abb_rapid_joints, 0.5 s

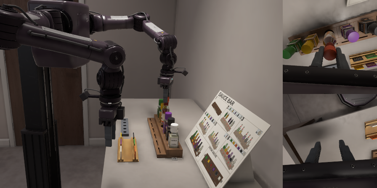R joints 97 88 -113 122 -76 -9 123, 335 -376 1056, 0 0 -100, 1 100 0, 44. L joints 96 23 -112 85 -70 6 -38, 517 102 1060, 0 0 -100, -19 -98 0, 27. Torso joints 916. Base. Camera 501 -1122 1432, -9 96 -27, 99 10 3
T_ROB_R: MoveAbsJ [96.9,88.3,-113.2,121.9,-75.9,-8.6,123.1], vmax, fine, tool0;
T_ROB_R: g_MoveTo 43.6;
T_ROB_L: MoveAbsJ [95.5,23.0,-112.0,85.5,-70.4,6.3,-38.2], vmax, fine, tool0;
T_ROB_L: g_MoveTo 27.4;
Set_torso [916.1];
Set_base [0.0,0.0,0.0];

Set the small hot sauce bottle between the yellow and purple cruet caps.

T_ROB_R: MoveAbsJ [96.8,88.0,-113.1,122.1,-75.8,-8.6,123.6], vmax, fine, tool0;
T_ROB_L: MoveAbsJ [95.5,23.4,-112.0,85.7,-70.3,6.3,-38.4], vmax, fine, tool0;
T_ROB_L: g_MoveTo 0.0;
Set_base [0.1,0.0,0.0];
